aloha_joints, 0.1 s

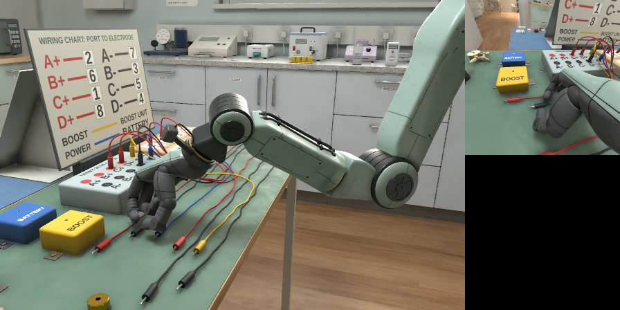R joints -35 15 105 -20 -84 71, 609 309 732, 17 42 -89, 86 -50 -7, 13, tips 22 33 128, 23 79 130, 8 52 89, -13 49 80. Torso joints 463. Base. Camera 235 881 1084, 31 -90 -30, -94 -33 1
[-0.607, 0.255, 1.836, -0.356, -1.459, 1.236, 0.11, 0.022, 0.033, 0.128, 0.023, 0.079, 0.130, 0.008, 0.052, 0.089, -0.013, 0.049, 0.080, 0.463, 0.000, 0.000, 0.000]

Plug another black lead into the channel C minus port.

[-0.610, 0.245, 1.814, -0.362, -1.430, 1.251, 0.12, 0.021, 0.032, 0.128, 0.023, 0.079, 0.130, 0.008, 0.052, 0.089, -0.013, 0.048, 0.079, 0.463, 0.000, 0.000, 0.000]
